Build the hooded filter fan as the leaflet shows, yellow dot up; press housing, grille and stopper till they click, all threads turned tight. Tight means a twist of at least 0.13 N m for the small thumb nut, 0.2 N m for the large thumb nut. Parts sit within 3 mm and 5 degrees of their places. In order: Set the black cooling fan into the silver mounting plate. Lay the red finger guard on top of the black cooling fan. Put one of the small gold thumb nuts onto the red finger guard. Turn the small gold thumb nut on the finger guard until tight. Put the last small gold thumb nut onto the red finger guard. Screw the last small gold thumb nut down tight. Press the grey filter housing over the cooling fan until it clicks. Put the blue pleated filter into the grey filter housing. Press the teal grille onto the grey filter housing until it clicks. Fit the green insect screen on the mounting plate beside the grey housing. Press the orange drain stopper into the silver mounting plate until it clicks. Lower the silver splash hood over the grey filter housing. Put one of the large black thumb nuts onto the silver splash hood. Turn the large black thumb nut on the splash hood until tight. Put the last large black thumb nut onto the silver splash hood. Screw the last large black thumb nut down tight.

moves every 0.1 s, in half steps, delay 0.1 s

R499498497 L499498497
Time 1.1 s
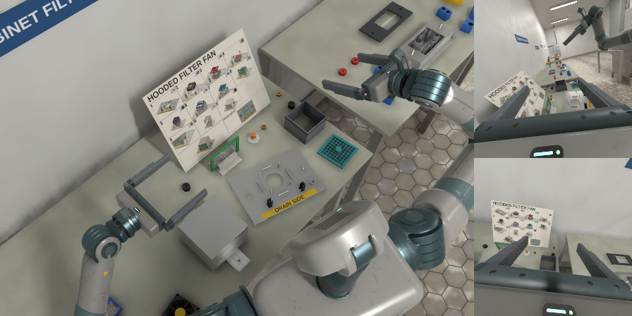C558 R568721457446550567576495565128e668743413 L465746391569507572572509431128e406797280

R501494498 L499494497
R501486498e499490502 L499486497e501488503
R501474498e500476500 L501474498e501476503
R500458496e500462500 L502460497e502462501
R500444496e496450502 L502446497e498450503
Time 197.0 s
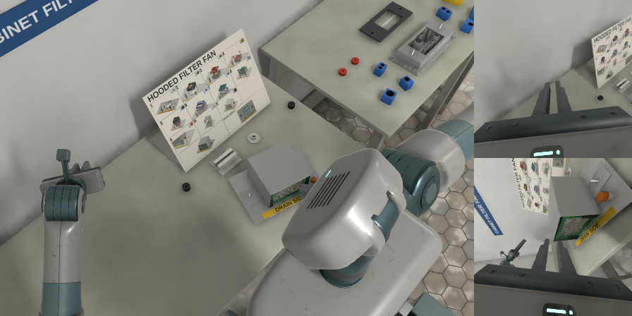C558 R543788400404518523513596477021e653710411 L397744396480567572596500527014e409748278

Re535506449
Re536508442
Re538512434
Re539516426
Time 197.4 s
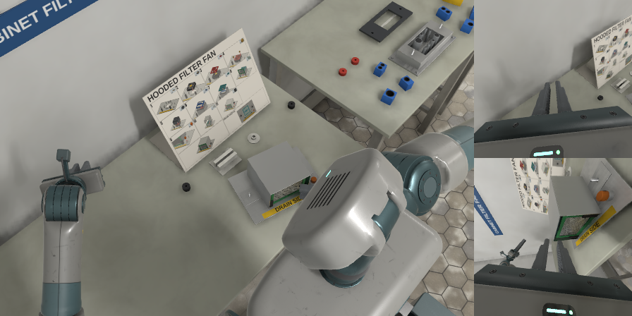C558 R543788399404518523513596477021e658711404 L397744396480567572596500527014e409747278

Re539518418
Re537520413
Re535522409
Re529526408
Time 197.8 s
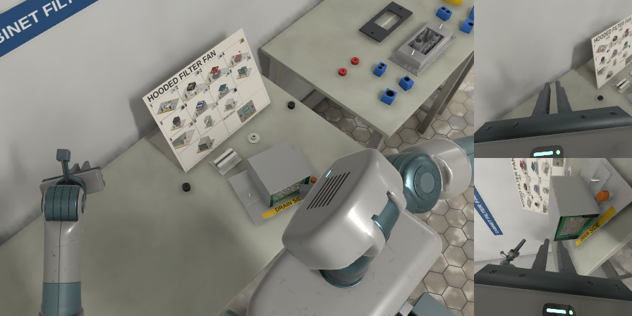C558 R543788399404518523513596477021e664713392 L397744396480567572596500527014e409748278

R501498498501500498500e525524410
Re518526413
Re514526418
Re511526423
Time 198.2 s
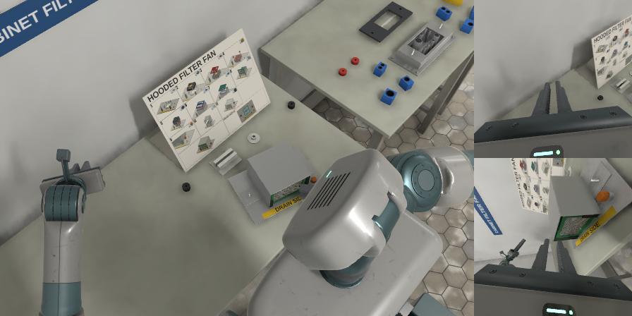C558 R543788399404518523513596477021e669717378 L397744396480567572596500527014e409748278

Re506528427
Re503528432
Re501526436
Re499524439
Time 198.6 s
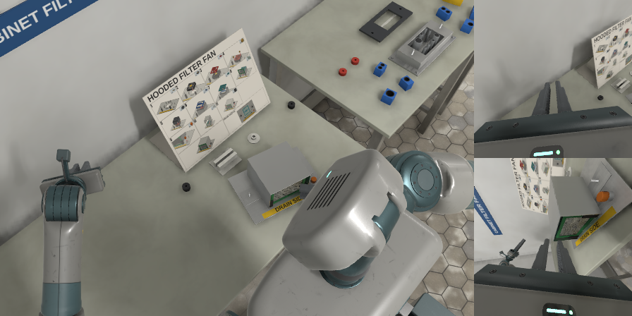C558 R543788400404519523513596477021e670721366 L397744396480567572596500527014e409748278

Re497524442
Re495524446
Re492526447
Re492524447
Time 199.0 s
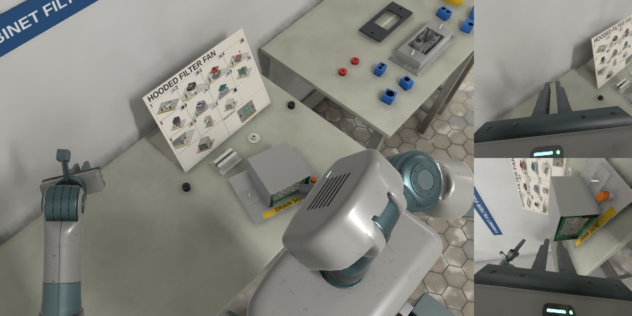C558 R543788400404519523513596477021e670725357 L397744396480567572596500527014e409748278

Re489526447
Re487526446
Re486526448
Re486524452
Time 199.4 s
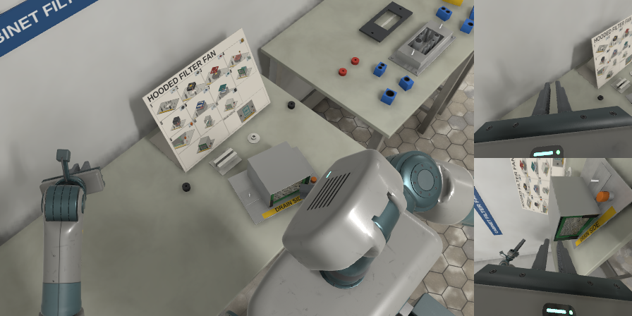C558 R543788399404519523513596477021e669728349 L397744396480567572596500527014e409748278

R501500498
hold
hold
hold
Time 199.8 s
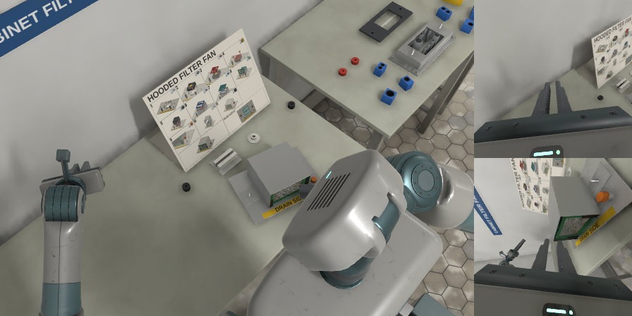C558 R543788400404519523513596477021e667731343 L397744396480567572596500527014e409748278

hold
L532526509494508499500
L562558520488516497531
L596590533479526497500
L616610540473534495500
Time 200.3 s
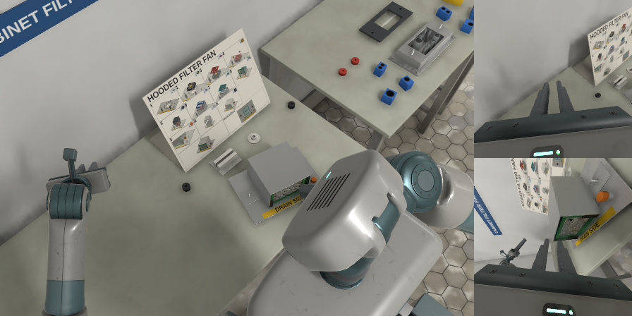C558 R543788399404519523513596477021e667731342 L402749398484570570598500522035e410748279

L626618542465540496500
L631622542462544498500
L630622539460546502500
L630622539459548504500
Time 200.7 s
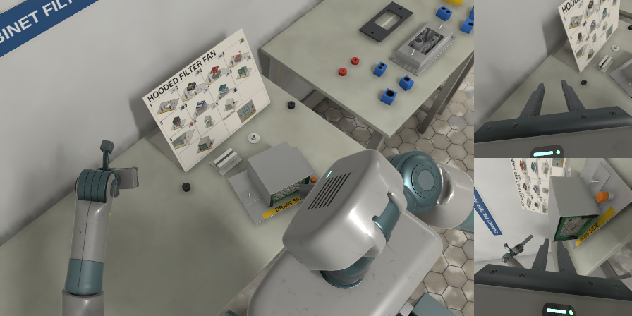C558 R543788400404519523513596477021e667731342 L421767405499582558600500501045e415750289

L628620538460548505500e553496603
L627620537461546507500e563496606
L619622538464542509500e571498604
L610622534469538510500e573496596
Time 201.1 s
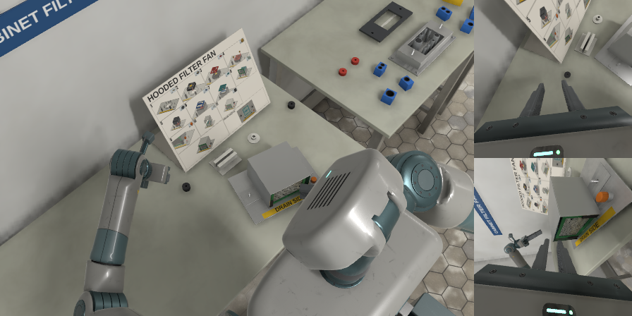C558 R543788400404519523513596477021e667731342 L438784411509591540598500479045e422749304

L585614529476530509500e567500576
L557596522484522507500e554502555
L528564512e536504530
L511534504
